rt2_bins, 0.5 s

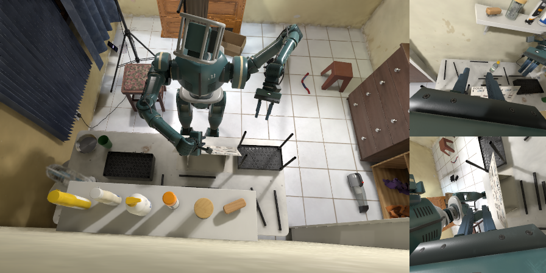R 460 33 504, -47 35 -81, 86 -1 -51, 20. L 378 301 640, 80 -17 -58, -20 -98 0, 37. Base. Camera 892 43 1582, -39 0 -92, -5 100 2

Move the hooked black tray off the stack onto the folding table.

0 128 128 128 128 128 128 209 128 128 128 128 128 128 168 124 72 128
